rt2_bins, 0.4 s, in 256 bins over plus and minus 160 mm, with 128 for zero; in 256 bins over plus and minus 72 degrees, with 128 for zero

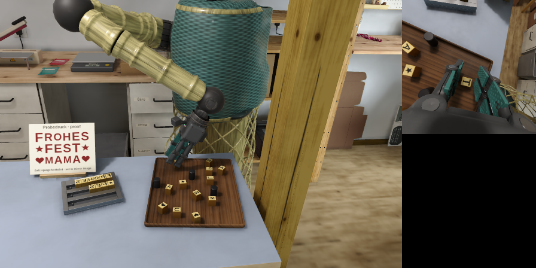R 501 118 887, 31 -39 -87, -79 -61 -1, 34. Base. Camera 1269 607 1460, -79 -40 -47, -48 88 4

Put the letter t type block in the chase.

0 128 128 128 128 128 128 255 128 128 128
